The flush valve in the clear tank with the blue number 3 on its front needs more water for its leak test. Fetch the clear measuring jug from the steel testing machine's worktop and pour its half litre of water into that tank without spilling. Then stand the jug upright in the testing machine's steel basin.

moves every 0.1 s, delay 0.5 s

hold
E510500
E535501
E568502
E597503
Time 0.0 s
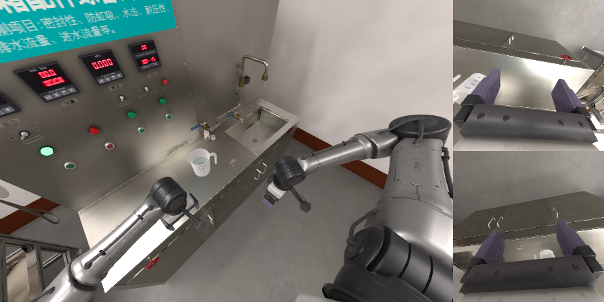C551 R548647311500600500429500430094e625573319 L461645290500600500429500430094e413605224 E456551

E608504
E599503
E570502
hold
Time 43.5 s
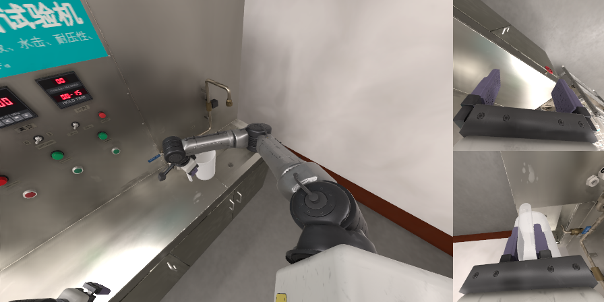C547 R460642349516597519422500563022e531603362 L410646236500600500469500405094e421602155 E428547

B478454500
B481457500
B482461500
B483466500
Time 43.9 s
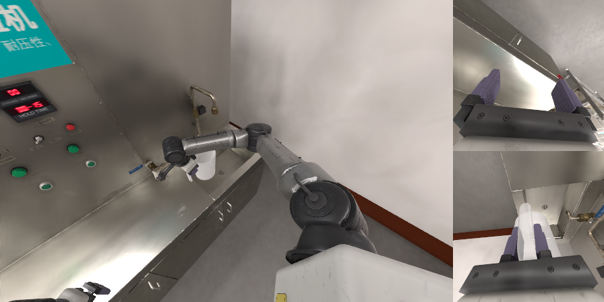C547 R460642349516597519422500563022e531603362 L410646236500600500469500405094e421602155 E428547

B485470501
B487473501
B489477500
B491481499
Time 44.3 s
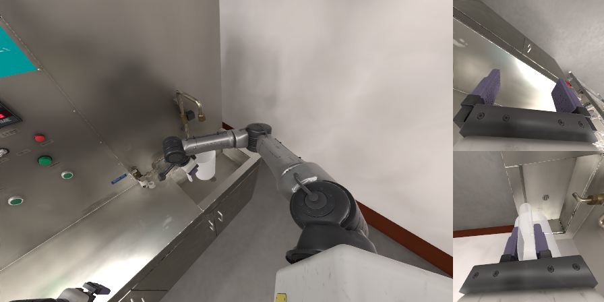C547 R461642349516597519422500563022e531603362 L410646236500600500469500405094e421602155 E428547

B494486500
B496490500
B497495500
hold
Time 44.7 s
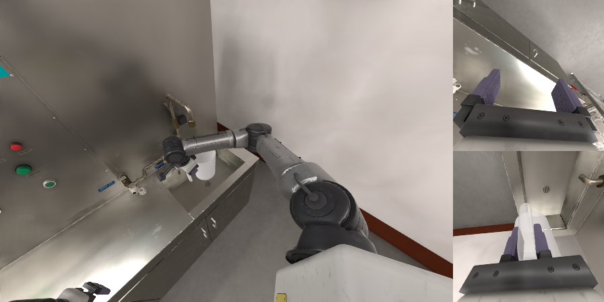C547 R460642349516597519422500563022e531603362 L410646236500600500469500405094e421602155 E428547

hold
hold
hold
hold
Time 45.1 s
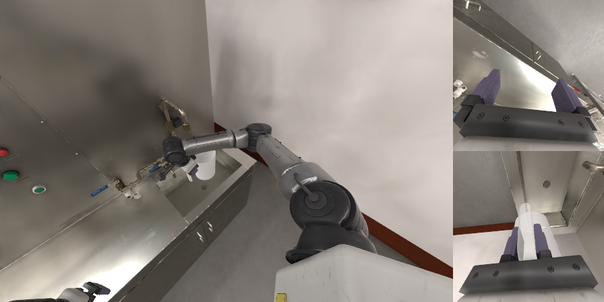C547 R460642349516597519422500563022e531603362 L410646236500600500469500405094e421602155 E428547

hold
hold
hold
R500503500e500503500 L500504500e500504500
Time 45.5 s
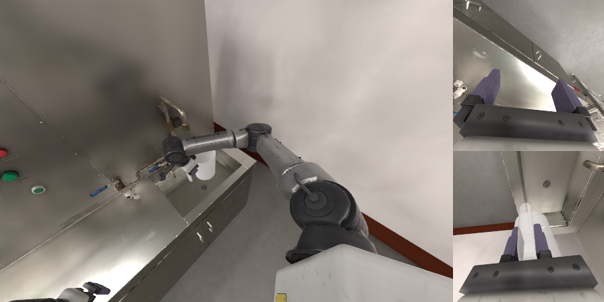C547 R460642349516597519422500563022e531603362 L410646236500600500469500405094e421602155 E428547

R500510500e500510500 L500510500e500510500
R500518500e500518500 L500518500e500518500
R500524500e500523500 L500524500e500523500
R500528500e500525499 L500529500e501526500
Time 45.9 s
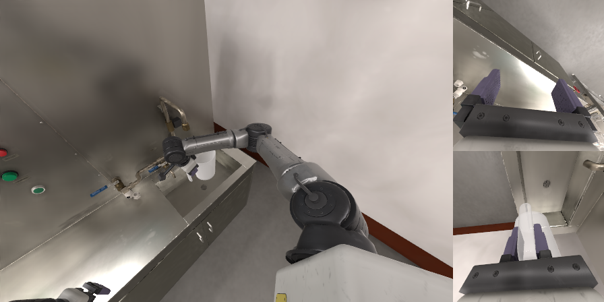C547 R460642349516597519422500563022e531603362 L410646236500600500469500405094e421602155 E428547

R500525500e500523499 L500526500e501524500
R500519500e500520500 L500520500e500520500
R500519500e500520500 L500519500e500520500
R500519501e500520500 L500519500e500520500
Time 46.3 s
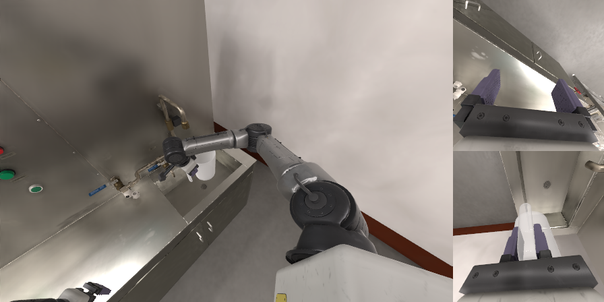C547 R460643349516597519422500563022e531603362 L410647236500600500469500405094e421602155 E428547

R501520500e500520500 L500520500e500520500
R500519500e500520500 L500519500e500519500
R500518500e500519500 L500519500e500519500
R500514500e499517501 L500515500e499517500
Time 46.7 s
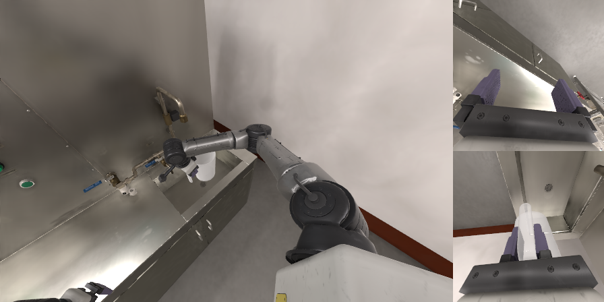C547 R460644348516597519422500563022e531604362 L410648236500600500469500405094e421603155 E428547

R500508500e499513501 L500509500e499513500
Le499505500
hold
hold
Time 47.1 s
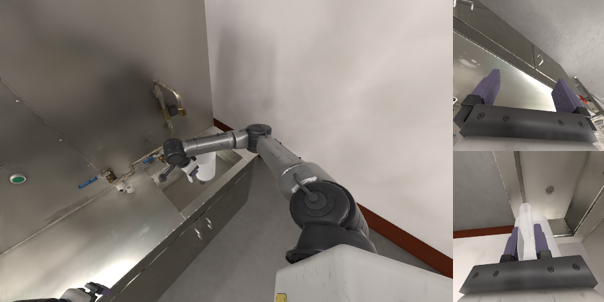C547 R460644349516597519422500563022e531604362 L410648236500600500469500405094e421603155 E428547

hold
R500501502
R500505512
R501511524
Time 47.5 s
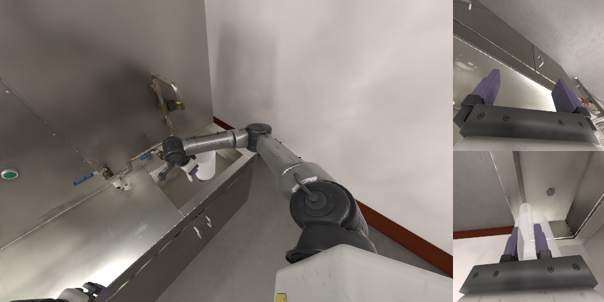C547 R461642348516597519423500563022e531603362 L410646236500600500469500405094e421602155 E428547

R502517537
R501521545
R501526547501501500500
R501531543
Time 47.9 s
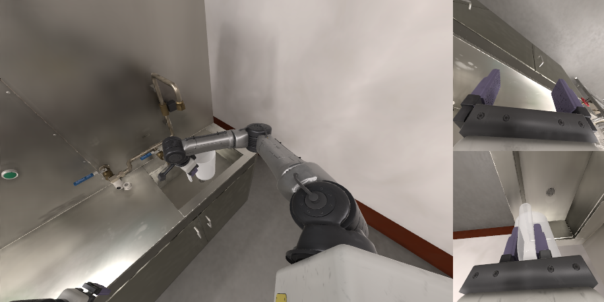C547 R460643349516597519422500563022e531603362 L410646236500600500469500405094e421602155 E428547

R501540533
R500547521
R500552510
R500555502e489519491
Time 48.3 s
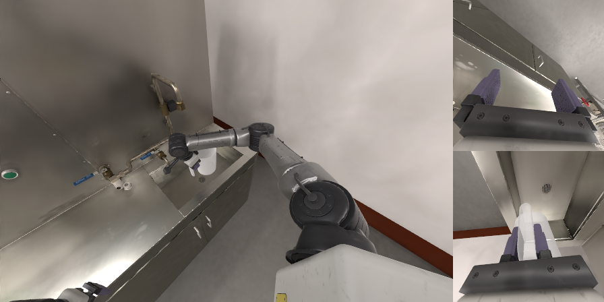C547 R461649362516597519422501563022e534603363 L410646236500600500469500405094e421602155 E428547

R500556499
R500554499
R500552499
R500549499
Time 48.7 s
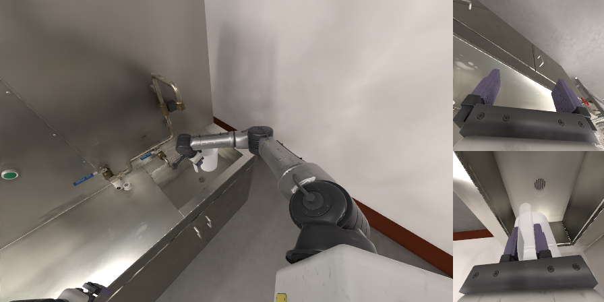C547 R461665377516597519423501564022e534607361 L410646236500600500469500405094e421602155 E428547

R499538499
R499525499
R499512500
R500504500500500499500
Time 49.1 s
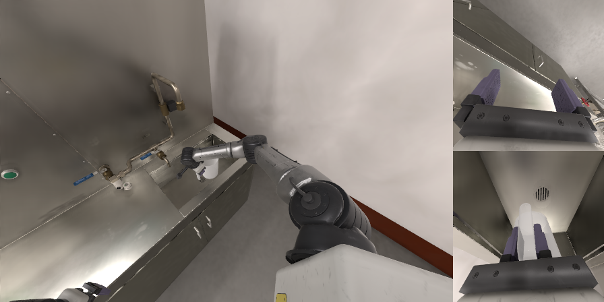C547 R461688377516597519423500564022e530616357 L410646236500600500469500405094e421602155 E428547

hold
hold
R500500500
R500502500
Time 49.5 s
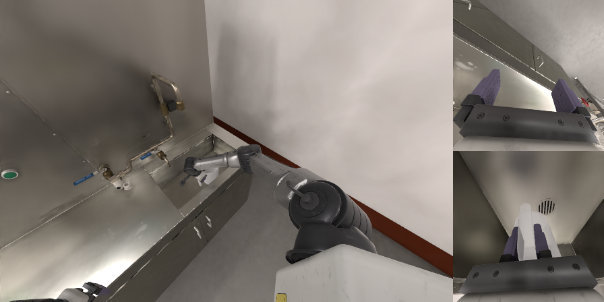C547 R461704377516597519423500564022e525624351 L410646236500600500469500405094e421602155 E428547

R500504500
R500505500
R500506500
R500506500
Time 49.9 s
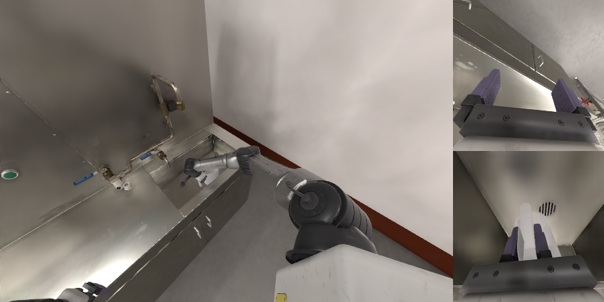C547 R461705377517597519423501564022e524624350 L410646236500600500469500405094e421602155 E428547

R500499500
hold
hold
hold
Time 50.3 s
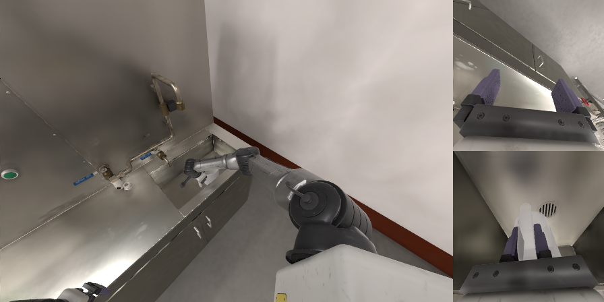C547 R461707377517597519423501564022e524625350 L410646236500600500469500405094e421602155 E428547

hold
hold
R500500499500500500522
hold
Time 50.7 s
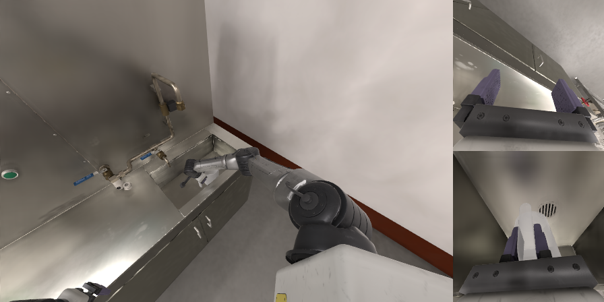C547 R461707377517597519423501564022e523625350 L410646236500600500469500405094e421602155 E428547

hold
hold
hold
hold
